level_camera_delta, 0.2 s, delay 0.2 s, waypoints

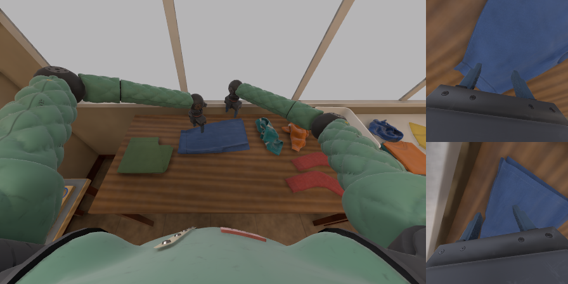R 129 682 779, -3 100 7, 70 7 -71, 67. L -95 685 637, -1 100 3, 70 3 -71, 66. Base. Head 0 52. Camera 792, 0 80 61, 100 0 0

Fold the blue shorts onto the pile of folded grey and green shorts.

R480507492495470496503 L529503481498470498504 B500501500 E500500
